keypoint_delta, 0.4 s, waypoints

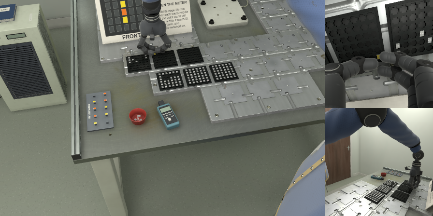R -67 1017 1155, 1 100 0, -100 1 8, 0, tips 0 -13 159, 15 11 161, -15 8 160. Base. Camera 1046, -3 77 63, 100 3 0

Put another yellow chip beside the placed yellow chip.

R500500499513501500487501502t500494500i500507500m500510500 B500500500
